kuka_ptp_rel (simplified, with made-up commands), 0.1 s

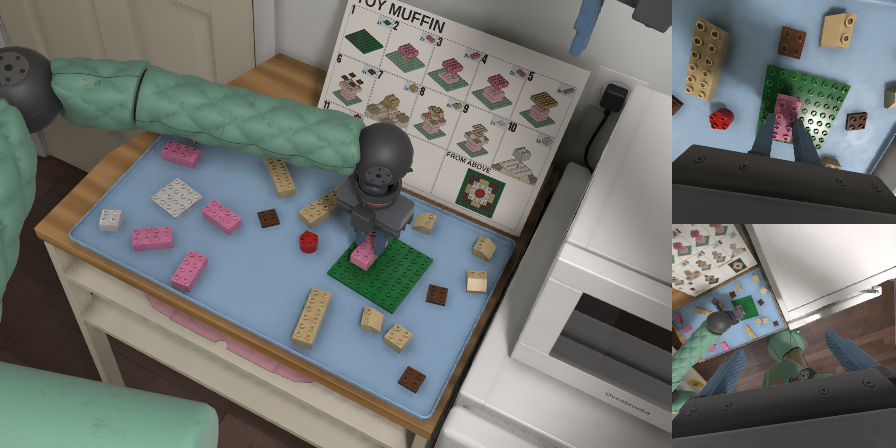R joints 3 137 29 95 143 -109 54, 519 -429 581, 0 0 -100, -48 -88 0, 110. L joints 105 11 -98 101 103 -82 64, 646 -195 58, 0 -1 -100, -42 -91 1, 25. Torso joints 450. Camera -105 -216 1079, 60 6 -79, 17 -98 5

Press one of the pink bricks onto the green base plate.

L: PTP_REL {A1 -0.02, A2 -0.06, A3 0.00, A4 0.06, A5 -0.04, A6 0.03, A7 0.12}
L: GRIP(13.0)
